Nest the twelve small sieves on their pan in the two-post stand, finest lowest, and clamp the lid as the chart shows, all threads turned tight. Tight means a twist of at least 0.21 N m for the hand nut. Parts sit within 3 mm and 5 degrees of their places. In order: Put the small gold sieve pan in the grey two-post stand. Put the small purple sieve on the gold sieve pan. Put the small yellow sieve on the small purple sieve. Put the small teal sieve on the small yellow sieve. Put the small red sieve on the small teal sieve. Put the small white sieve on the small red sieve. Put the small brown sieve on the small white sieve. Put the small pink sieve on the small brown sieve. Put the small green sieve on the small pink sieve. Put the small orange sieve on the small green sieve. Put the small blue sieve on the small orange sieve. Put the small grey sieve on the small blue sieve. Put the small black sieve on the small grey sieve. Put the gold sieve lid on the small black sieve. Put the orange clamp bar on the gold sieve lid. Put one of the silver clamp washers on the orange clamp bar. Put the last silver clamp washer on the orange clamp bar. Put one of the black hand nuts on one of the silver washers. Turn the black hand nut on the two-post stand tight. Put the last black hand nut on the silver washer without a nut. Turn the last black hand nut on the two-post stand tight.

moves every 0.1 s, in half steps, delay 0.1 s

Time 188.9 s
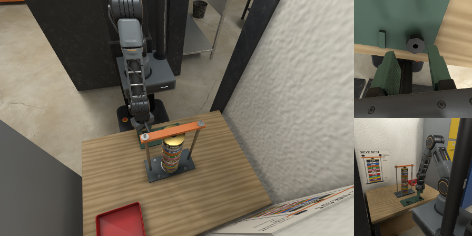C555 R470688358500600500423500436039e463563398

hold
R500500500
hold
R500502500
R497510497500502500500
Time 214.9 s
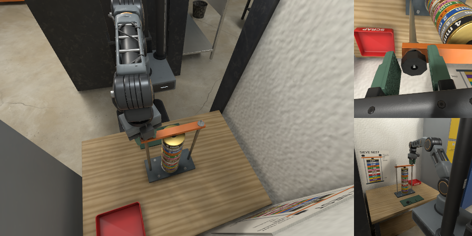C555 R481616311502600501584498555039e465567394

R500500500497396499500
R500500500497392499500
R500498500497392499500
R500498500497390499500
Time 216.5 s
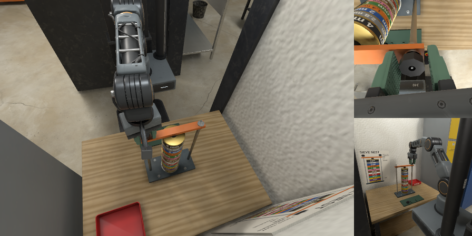C555 R481616311502600500414502448039e465566394

R500500500497392499500
R500500500497392499500
R500500500497392499500
R500500500497392499500
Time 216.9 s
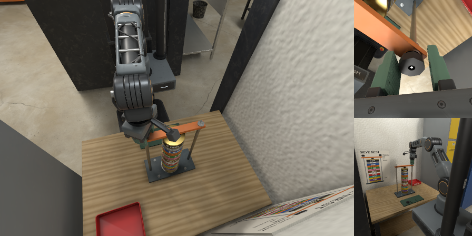C555 R481616311503600500475501403039e465566394

R500500500497392499500
R500500500497392499500
R500500500497392499500
R500500500497392499500
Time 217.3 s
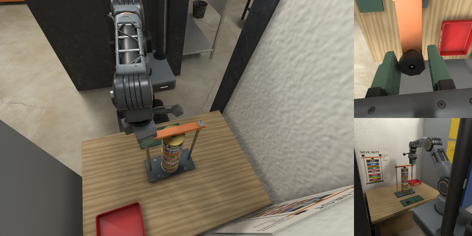C555 R481616311503600501551499414039e465567394

R500500500496392500500
R500500500496400500500
R500500500498436501500
R500500500500474500500
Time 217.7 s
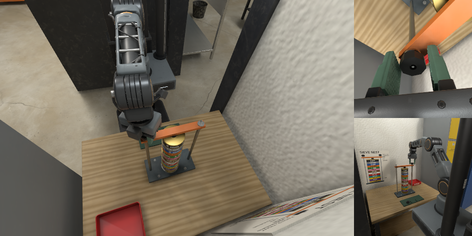C555 R481616311502600500596498470039e465566394

hold
R498498501500500500461
hold
R500500500
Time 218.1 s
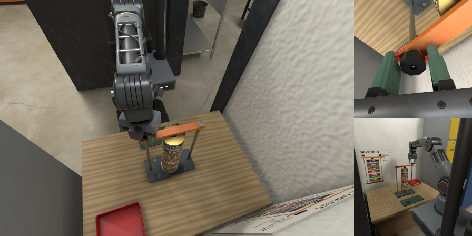C555 R481616311502600500597498475039e465567394

hold
hold
hold
R500500500500508500500
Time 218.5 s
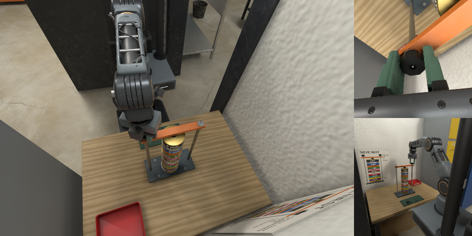C555 R481616311502600500597498475029e465566394

R500500500502544499500
R500500500503584501500
R500500500503604501500
R500500500503608501500
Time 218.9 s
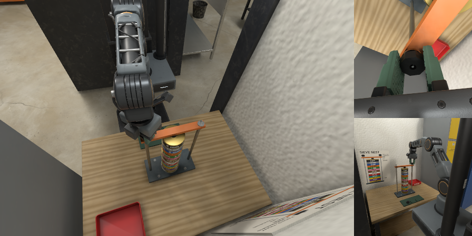C555 R481616311502600500579498439029e465566394

R500500500504608500500
R500500500504608500500
R499500498504608500500
R501500497505610502500
